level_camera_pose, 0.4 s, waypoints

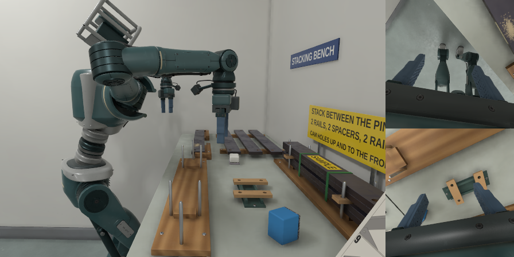R 86 141 718, 0 100 1, 23 -1 97, 82. L -146 132 1409, 1 100 -9, 51 -8 -85, 86. Base. Camera 335, 0 16 99, 100 1 0
R521535429500600501523499597082 L464533602501600491551492415086 B500500500

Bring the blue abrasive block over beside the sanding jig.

R527540420500600502564499577072 L452545629500595469535471411086
